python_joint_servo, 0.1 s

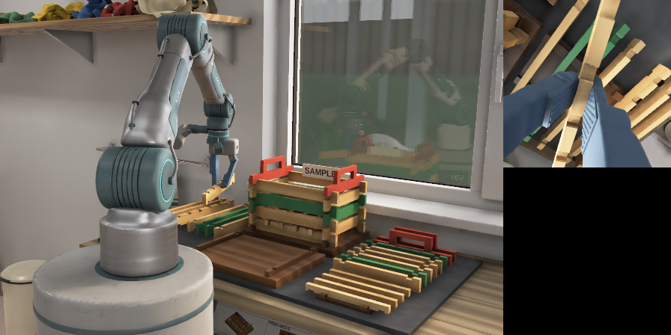R joints -46 41 84 1 54 2, 468 453 155, 0 2 -100, -68 73 2, 11. Torso joints 200. Base. Camera -356 -987 526, 54 82 -18, 84 -55 1
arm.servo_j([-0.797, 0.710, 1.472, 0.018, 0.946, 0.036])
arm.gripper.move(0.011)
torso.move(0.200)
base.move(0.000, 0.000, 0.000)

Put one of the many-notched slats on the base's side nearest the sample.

arm.servo_j([-0.761, 0.620, 1.614, 0.006, 0.904, -0.160])
arm.gripper.move(0.000)
